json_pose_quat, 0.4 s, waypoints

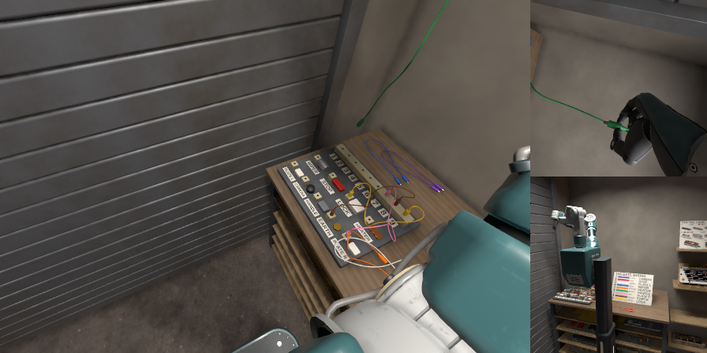R 426 -509 1580, -68 -58 -46, 65 -76 0, 2, tips 17 34 107, 19 56 108, 6 45 62, -11 43 55, -22 42 51. Base. Head -25 52. Camera 125 -38 1593, 56 -26 -79, -42 -91 0
{"arm": {"position": [0.426, -0.509, 1.580], "rotation": [0.179, 0.801, 0.296, -0.488], "gripper": 0.002, "thumb": [0.017, 0.034, 0.107], "index": [0.019, 0.056, 0.108], "middle": [0.006, 0.045, 0.062], "ring": [-0.011, 0.043, 0.055], "little": [-0.022, 0.042, 0.051]}, "base": [0.000, 0.000, 0.000], "head": [-0.437, 0.906]}

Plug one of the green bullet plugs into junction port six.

{"arm": {"position": [0.424, -0.509, 1.581], "rotation": [0.179, 0.801, 0.297, -0.488], "gripper": 0.000, "thumb": [0.018, 0.042, 0.103], "index": [0.020, 0.048, 0.103], "middle": [0.007, 0.045, 0.063], "ring": [-0.011, 0.044, 0.055]}, "head": [-0.436, 0.906]}
